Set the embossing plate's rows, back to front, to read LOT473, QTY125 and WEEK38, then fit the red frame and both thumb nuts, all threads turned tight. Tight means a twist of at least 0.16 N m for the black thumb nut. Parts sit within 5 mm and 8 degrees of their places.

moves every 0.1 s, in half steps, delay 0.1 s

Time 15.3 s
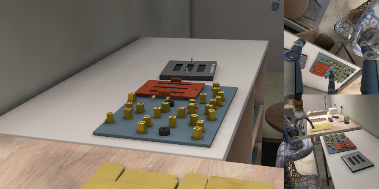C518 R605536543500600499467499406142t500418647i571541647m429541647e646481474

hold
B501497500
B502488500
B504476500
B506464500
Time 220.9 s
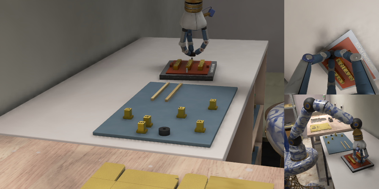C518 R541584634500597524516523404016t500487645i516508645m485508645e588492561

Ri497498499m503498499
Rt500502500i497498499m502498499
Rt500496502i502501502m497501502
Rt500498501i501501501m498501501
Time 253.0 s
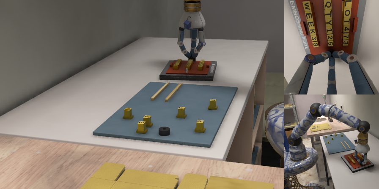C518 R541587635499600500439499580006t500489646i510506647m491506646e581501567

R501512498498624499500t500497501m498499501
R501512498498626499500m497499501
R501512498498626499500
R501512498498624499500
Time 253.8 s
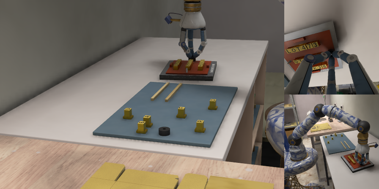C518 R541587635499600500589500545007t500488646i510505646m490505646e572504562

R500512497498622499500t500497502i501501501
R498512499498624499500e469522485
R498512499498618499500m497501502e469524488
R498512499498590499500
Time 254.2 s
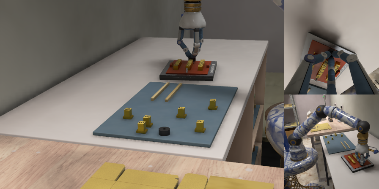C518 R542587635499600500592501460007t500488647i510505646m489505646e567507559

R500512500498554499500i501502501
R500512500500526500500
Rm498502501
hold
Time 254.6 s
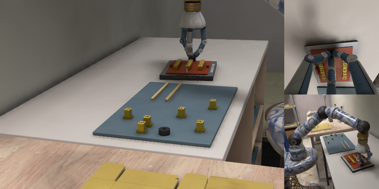C518 R541587635499600500565501424007t500489647i510505646m489505647e564509558

Rt500497501
R500510500498492499500
R500500500498450499500
R497490500498404499500
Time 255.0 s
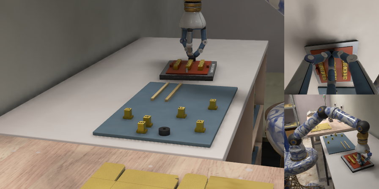C518 R541587635499600501566501425007t500489647i510505646m489505646e564509558

R497490500500380500500i502502501m499502501
R500494500502374501500t500501500i500499500m501500500
R500500500502374501500t500502499m502499499
R503500500500374500500i499499499
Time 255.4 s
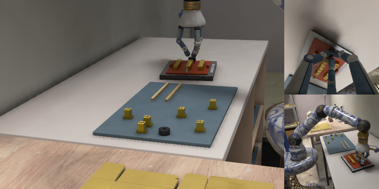C518 R541586635500600500600500491011t500486648i511507647m488507647e568505560

R500500500500374500500
R500500500500376500500
R500500500500376500500
R500500500500376500500
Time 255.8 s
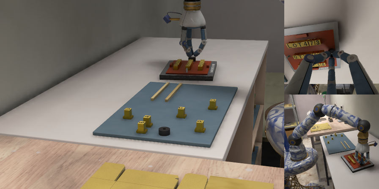C518 R541586635500600500569500572008t500488647i510506646m490506647e573503563

R500500500500376500500
R500500500502374501500
R500500500500376500500
R500502500500374500500
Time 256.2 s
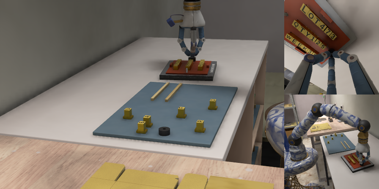C518 R541586635500600500488500599008t500488647i510506646m490506647e578501566

R500502500500376500500
R501500498500376500500
R501500498500374500500
R500500500500376500500
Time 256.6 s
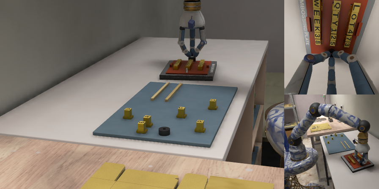C518 R542586635500600500415500552008t500488647i510506646m490506647e583500569

R500500500500378500500
R500500500500376500500
R500500500500374500500e515500510
R500500500500374500500
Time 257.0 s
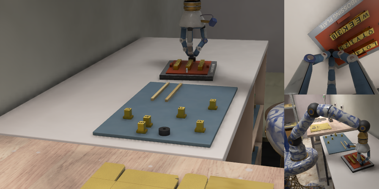C518 R541586635500600500406500467008t500488647i510506646m490506647e587500572

R500500500502376501500
R500502500502376501500
R500500500500378500500
R500500500500376500500
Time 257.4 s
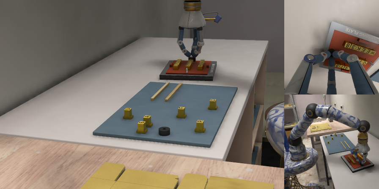C518 R542586635500600500467500405008t500488647i510506646m490506647e591500574

R500500500502376501500
R501502498502384501500
R500500500500424500500
R500500500500470500500
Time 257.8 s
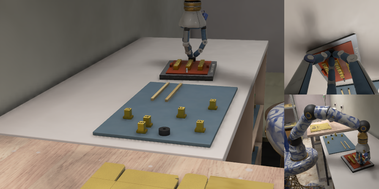C518 R542587635500600500551500414008t500488647i510506646m490506647e595501578

hold
hold
R500506500500550500500
R500512503500598500500
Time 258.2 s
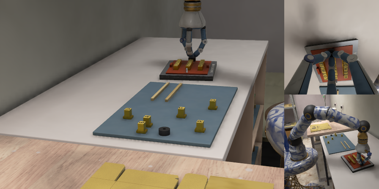C518 R542587635500600500562500422008t500488647i510506646m490506647e596501578

R499510502498620499500
R500510500498622499500
R500510500498624499500
R500510500498624499500
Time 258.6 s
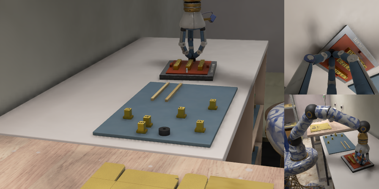C518 R541587635500600500491500400007t500489646i510506646m490506646e592500576

R502510501498622499500i500500501
R502510501498624499500
R500510500498624499500m500499501
R500510500500624500500
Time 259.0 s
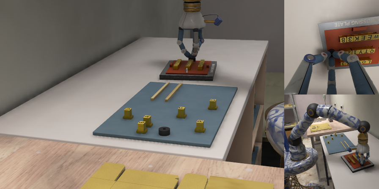C518 R541587635500600500418500443007t500489646i510506646m490506646e587500573

R501510498500624500500t500500501
R501510498497624500500t500500501i500500501
R501510498497624500500
R500512500498624499500
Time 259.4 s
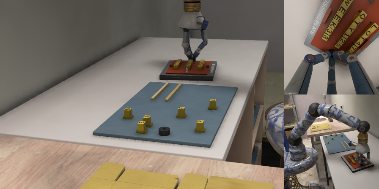C518 R541587635499600501404499527007t500489647i510506647m490506647e583500569

R500512500498624499500i501499500
R500512500498622499500
R501512498498624499500t500499500
R501512498498624499500m499499500
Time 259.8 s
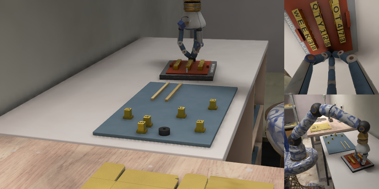C518 R541587635500600500459500591007t500489647i510506647m490506647e579501567

R500512500500624500500
R498510499500624500500
R500510497500624500500
R498510499497624500500
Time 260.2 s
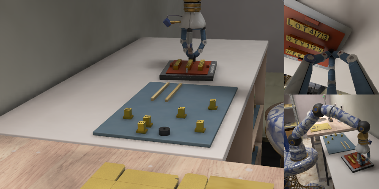C518 R541587635500600501543500590007t500488646i510505647m490506646e574502564

R498510499497624500500t500499501
R498510499498624499500i501500501
R498510499501622498500
R500510500500624500500i501501501m498499501
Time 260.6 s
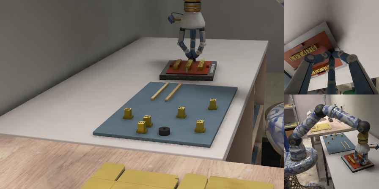C518 R541587635500600500597501524007t500489647i510505646m490506646e570505561

R500510500498626499500
R500510500498618499500
R500510500498588499500
R500510500500554500500
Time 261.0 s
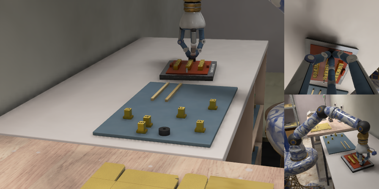C518 R541587635500600500581500442006t500489647i509506647m490506647e565508559

R499510502500524500500
Ri502501500
Rt500498500
R500510500
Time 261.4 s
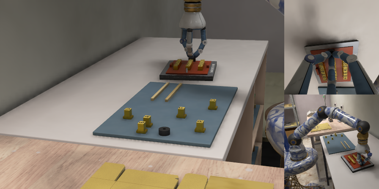C518 R541587635499600500565501424007t500489647i510506646m490506647e564508558

Ri502500501
R499508502500492497500t500498501
R499500502500450497500m498500501e503500503
R499490502500406500500
R500490500500380500500t500500501
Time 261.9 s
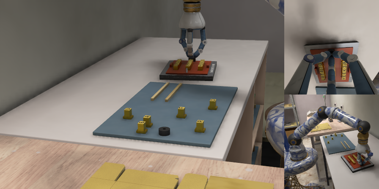C518 R541587635500600500574500433008t500487647i511506647m490505647e564508558

R501492498502376501500t500501500i499500500m500501500
R500500500500374500500m501501500
R502500501500376500500t500501499
R500500500500376500500
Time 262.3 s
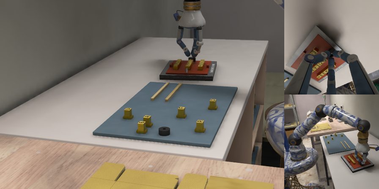C518 R541586635500600500599500514009t500487647i511506647m489506647e569505561

R500500500500376500500
R500502500500374500500
R500500500500374500500
R501500498500376500500
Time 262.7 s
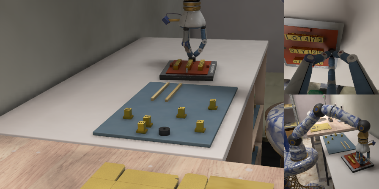C518 R541586635500600500552500585008t500488646i511506647m489506647e574502563

R500500500500376500500
R500500500499374502500
R500500500500374500500
R500502500500376500500
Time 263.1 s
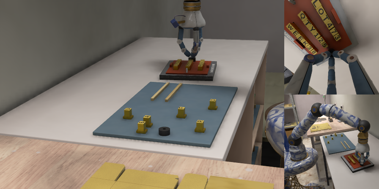C518 R541586635500600500466500594008t500488646i511506647m489506647e579501566

R500502500500376500500
R500500500500376500500
R500500500500376500500e515498510
R500500500500376500500
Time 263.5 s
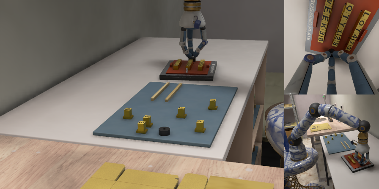C518 R541586635500600500405500532008t500488646i511506647m490506647e584500569

R500500500500374500500
R500500500500374500500
R500500500500376500500
R500502500502376501500
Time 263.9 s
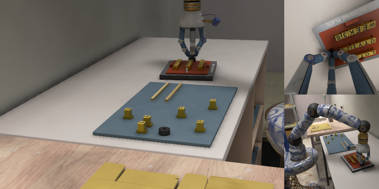C518 R541586635500600500415500447008t500488646i511506647m490506647e587500572

R501500498502376501500
R501500498500376500500
R500500500500376500500
R500500500502374501500
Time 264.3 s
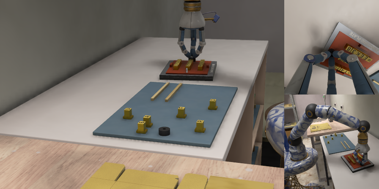C518 R542587635500600500488500401008t500488646i511506647m490506647e592500575

R500500500502384501500
R500500500500424500500
R500500500500472500500
R500500500
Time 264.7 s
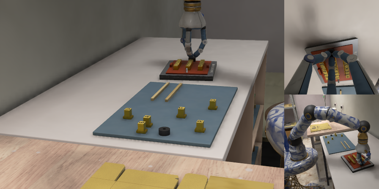C518 R542587635500600500560500420008t500488646i511506647m490506647e595501579

hold
R500502500500508500500
R500508500500548500500
R500512500500594500500
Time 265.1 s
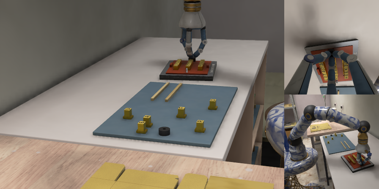C518 R542587635500600500561500420008t500488646i511506647m490506647e595501578

R500514500498618499500
R499512502498624499500
R499512502498622499500
R500512500500624500500i499501500
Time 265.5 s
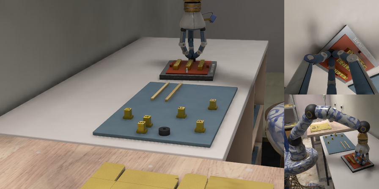C518 R541587635500600500491500400008t500488646i511505646m490506647e592501576

R502512501498624499500m500499500
R502512501498624499500
R502512501498626499500
R500512500498624499500t500500501i499502500
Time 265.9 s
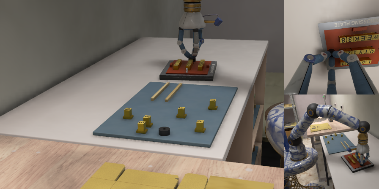C518 R541587635499600500418500443007t500488646i510505646m490506646e588500573

R500512500498624499500
R500512500498624499500
R500512500498624499500i500501501
R500512500498622499500i500500501
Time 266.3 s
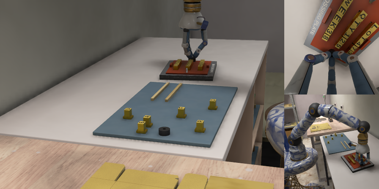C518 R541587635500600500404500527007t500490646i510507646m490506646e583500570

R500512500500624500500t500498501
R500512500500624500500
R500512500499624502500
R500512500497624500500t500498501
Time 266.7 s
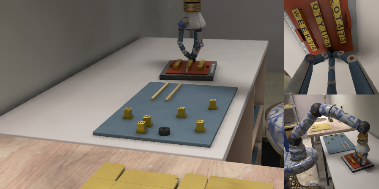C518 R541587635500600501458499591006t500489646i509506647m490506646e579501567

R500512500498624499500t500498501i501500500
R500512500498624499500
R500512500498626499500t500498501
R500512500498624499500i501500501
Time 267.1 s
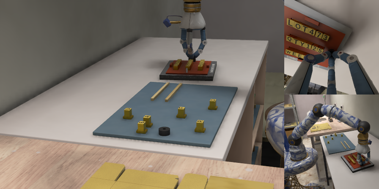C518 R541587635499600500543500590006t500489646i509506646m490506646e574503564

R500512500500624497500t500497501
R500512500501624498500i502500501
R498512499500624500500m499500501
R498512499498624499500
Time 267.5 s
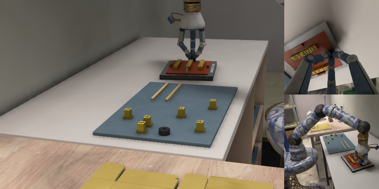C518 R541587635500600500597500524006t500489646i509506646m490505646e570505561

R498512499498624499500e467524486
R499512502498616499500
R499512502500588500500
R499512502500556500500
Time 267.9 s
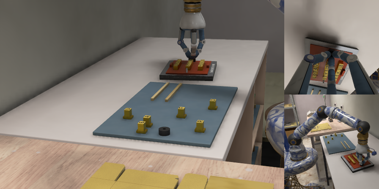C518 R541587635499600500582501443006t500488646i510505646m491505646e565508559

R499512502500526497500t500498502i502501502m498501502
hold
hold
R500512500i503501501m498501501
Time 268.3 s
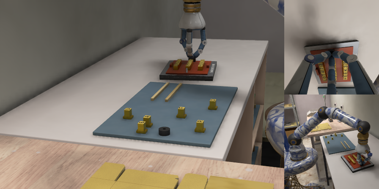C518 R541587635500600500565500424006t500489647i510506647m491506647e563509558

R500510500500492500500t500497501
R500502500500452500500
R500492500500406500500m497501501
R500490500500380500500t500497501
